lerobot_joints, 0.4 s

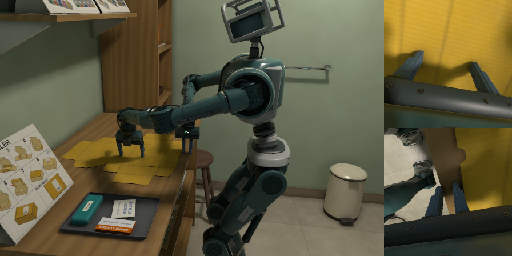R joints 71 27 -102 120 65 -81 7, 298 -55 12, 0 0 -100, 100 0 0, 20. L joints 72 16 -89 64 87 -68 -44, 543 30 17, 0 -26 -97, -100 0 0, 90. Torso joints 395. Base. Camera 111 1383 649, 11 -94 -34, -99 -12 2
{"right_j1.pos": 71.1, "right_j2.pos": 26.6, "right_j3.pos": -102.4, "right_j4.pos": 120.1, "right_j5.pos": 64.6, "right_j6.pos": -81.2, "right_j7.pos": 7.5, "right_grip.pos": 18, "left_j1.pos": 72.3, "left_j2.pos": 15.9, "left_j3.pos": -89.4, "left_j4.pos": 64.1, "left_j5.pos": 87.1, "left_j6.pos": -67.7, "left_j7.pos": -43.6, "left_grip.pos": 82, "t1.pos": 395.4, "forward.pos": 0.0, "left.pos": 0.0, "turn_left.pos": 0.0}

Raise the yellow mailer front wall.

{"right_j1.pos": 71.5, "right_j2.pos": 26.6, "right_j3.pos": -101.9, "right_j4.pos": 117.4, "right_j5.pos": 65.6, "right_j6.pos": -80.7, "right_j7.pos": 5.2, "right_grip.pos": 18, "left_j1.pos": 71.6, "left_j2.pos": 15.3, "left_j3.pos": -89.7, "left_j4.pos": 63.0, "left_j5.pos": 86.9, "left_j6.pos": -67.1, "left_j7.pos": -44.3, "left_grip.pos": 82, "t1.pos": 393.7, "forward.pos": 0.0, "left.pos": 0.0, "turn_left.pos": 0.0}
